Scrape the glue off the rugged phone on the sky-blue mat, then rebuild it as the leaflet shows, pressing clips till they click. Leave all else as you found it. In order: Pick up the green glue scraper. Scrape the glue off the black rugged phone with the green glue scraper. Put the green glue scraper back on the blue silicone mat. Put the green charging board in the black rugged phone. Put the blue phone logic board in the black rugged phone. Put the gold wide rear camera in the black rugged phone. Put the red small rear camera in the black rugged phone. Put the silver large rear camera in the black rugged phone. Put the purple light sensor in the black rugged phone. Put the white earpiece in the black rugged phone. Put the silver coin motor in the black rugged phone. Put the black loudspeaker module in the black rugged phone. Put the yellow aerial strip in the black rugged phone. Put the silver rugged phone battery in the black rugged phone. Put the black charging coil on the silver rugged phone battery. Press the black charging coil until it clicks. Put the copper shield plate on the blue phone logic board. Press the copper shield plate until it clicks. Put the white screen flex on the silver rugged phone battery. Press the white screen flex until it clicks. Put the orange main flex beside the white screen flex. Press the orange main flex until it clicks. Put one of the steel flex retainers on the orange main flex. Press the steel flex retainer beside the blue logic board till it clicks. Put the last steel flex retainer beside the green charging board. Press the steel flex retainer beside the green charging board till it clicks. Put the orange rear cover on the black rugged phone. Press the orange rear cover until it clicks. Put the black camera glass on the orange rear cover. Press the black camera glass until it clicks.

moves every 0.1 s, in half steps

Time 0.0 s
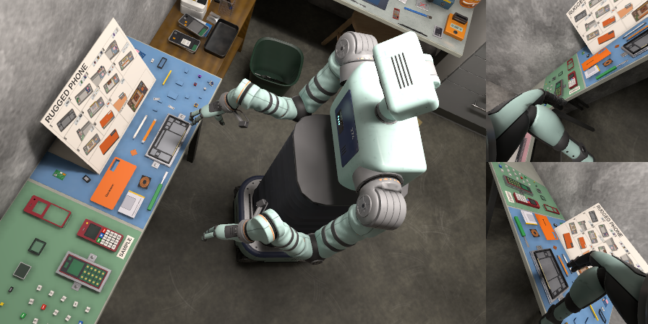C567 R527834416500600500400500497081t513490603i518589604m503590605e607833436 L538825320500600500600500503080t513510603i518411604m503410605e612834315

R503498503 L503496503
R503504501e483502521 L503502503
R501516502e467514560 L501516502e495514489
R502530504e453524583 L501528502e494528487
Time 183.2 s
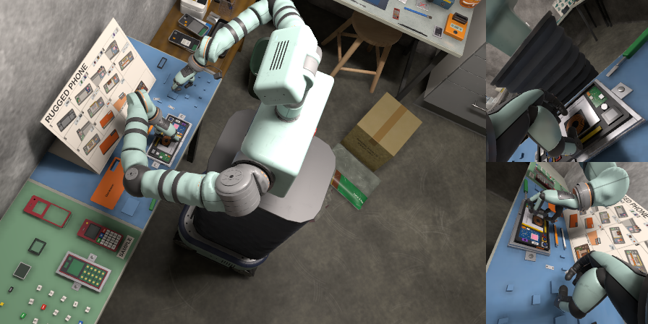C567 R506860461501600500411500455005t514527591i515552592m505536562e583800515 L494868414500600500403500523015t514480590i515441592m505464560e478809352

L482498488500432500500
L475498487502428499500t500499500i499501500m500500501
L469498485502426499500i499501500e528542433
L466498482500426500500i499502500e533542436
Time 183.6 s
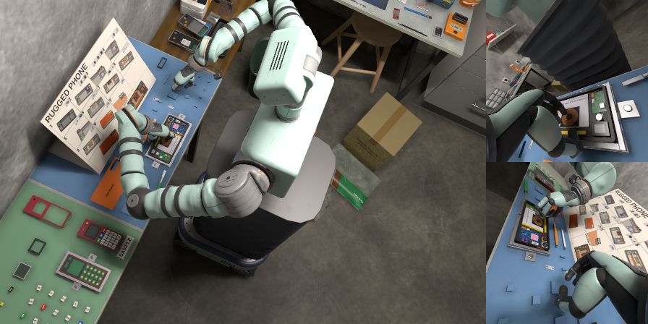C567 R506860461501600500411501455005t514527591i515552592m505536562e583800515 L489868412500600500403500477016t514481590i514440592m505464562e482817338

L461498480500426500500t500499500
L456498480500426500500i500501500
L451498478501426502500t500499500
L453498477501426502500i500501500
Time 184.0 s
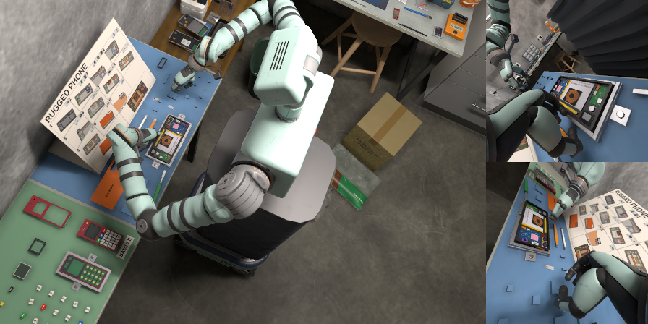C567 R506860461501600500411501455005t514527591i515552592m505536562e583800515 L480868409500600500430500428014t514480590i514442592m505464562e489824325

L456498480500426500500t500499500
L462498482500426500500
L468498486500426500500e549534481
L475498487500426500500e552536490
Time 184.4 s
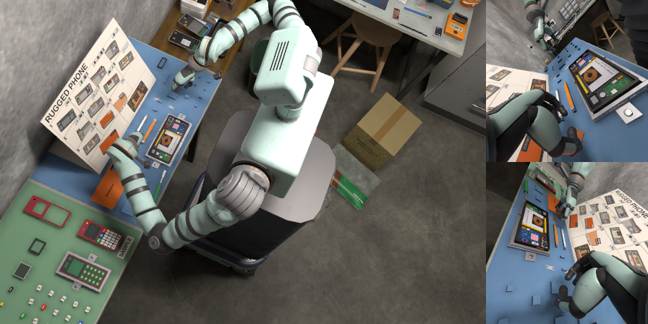C567 R506860461501600500411501455005t514527591i515552592m505536562e583800515 L469868404501600500487500401013t514479590i514443592m505464562e498831318

L480504489499428503500
L483508492499432503500e540524498
L489512496500448500500e504498485
L495512498500466500500e468472472
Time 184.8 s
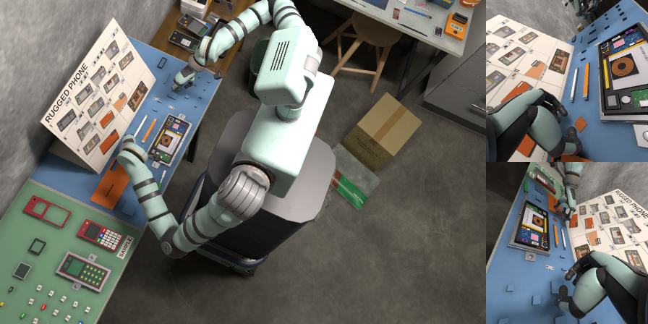C567 R506860461501600500411501455005t514527591i515552592m505536562e583800515 L465870402500600500532500405013t514479590i514443592m505464562e505835316

L498510496500482500500e468472477
Le485486491
hold
L502496499
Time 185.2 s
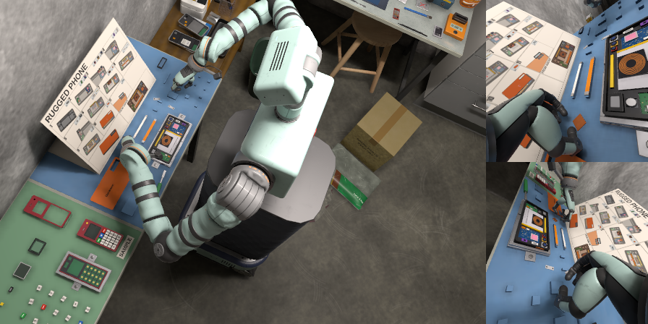C567 R506860461501600500411501455005t514527591i515552592m505536562e583800515 L464872402500600500542500409013t514479590i514443592m505464562e501831313

hold
L503498501
L505502502e497498499
L509506500501500502500e497496497
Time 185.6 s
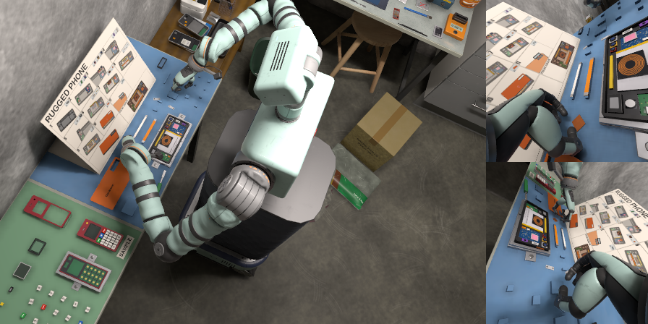C567 R506860461501600500411501455005t514527591i515552592m505536562e583800515 L465872402500600500542500409013t514479590i514443592m505464562e501831313

L509508500e496496495
L506510499e497498499
L504512500e501502502
L504508498
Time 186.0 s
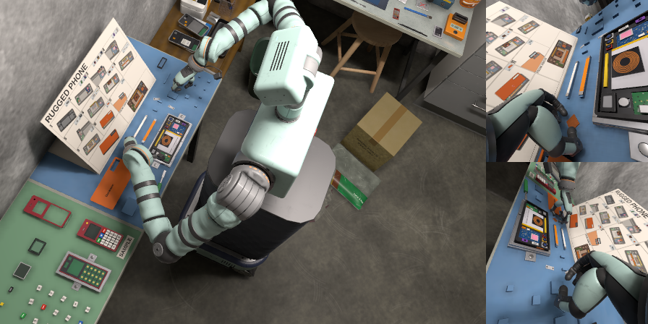C567 R506860461501600500411501455005t514527591i515552592m505536562e583800515 L466875403500600500542500409013t514479590i514443592m505464562e500831312

L502504499
hold
hold
Lt500499500i500502500
Lt501496500i501505500
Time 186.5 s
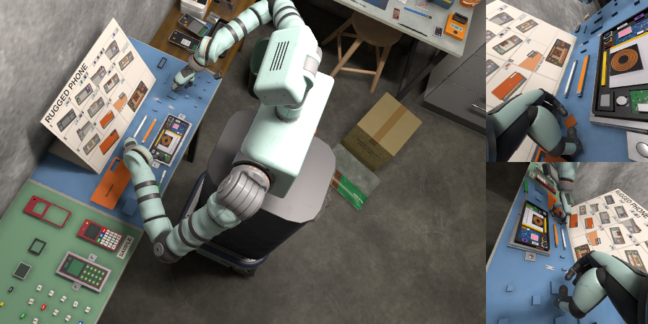C567 R506860461501600500411501455005t514527591i515552592m505536562e583800515 L466876403500600500542500409013t514479590i514443592m505464562e501831312

hold
Lt501496500i501505500
Li500505500
Lt500501500i500501499
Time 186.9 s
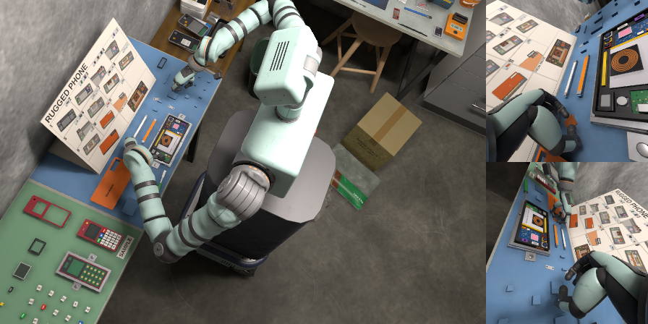C567 R506860461501600500411501455005t514527591i515552592m505536562e583800515 L466876403500600500542500409007t515476591i515447592m505464562e501831312

Lt499500499i500502498m500500498
L501494497
L502486499t500497499i500503499m500500497
L509474505500506500500
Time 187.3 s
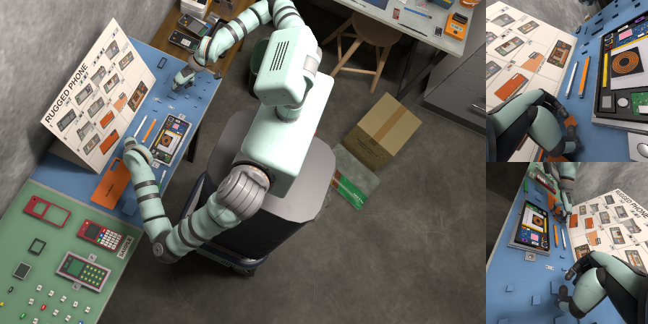C567 R506860461501600500411501455005t514527591i515552592m505536562e583800515 L466874403500600500542500409008t514476590i515448591m505464559e500831312

L521464513500512500500m500500498
L538466527500522500500e496504517
L554476540500532500500t500498499
L567488549500544500500
